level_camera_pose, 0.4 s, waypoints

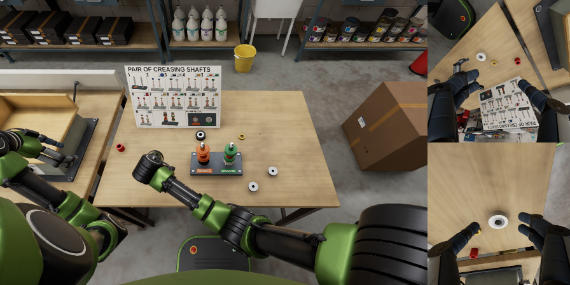R -265 777 322, -30 95 3, -16 -2 -99, 66, tips 0 -42 145, 12 41 146, -12 41 146. L -487 548 297, 25 93 27, -75 1 67, 67, tips 0 43 146, 12 -42 147, -12 -41 146. Base. Head 0 58. Camera 857, 0 85 52, 100 0 0
R434694330470595503484498401066t500500500i500500500m500500500 L378637324525593527425501567067t500500500i500500500m500500500 B500500500 E500500

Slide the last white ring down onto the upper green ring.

R422695333470596501491498400067i500500501 L378637324525593527426500567067
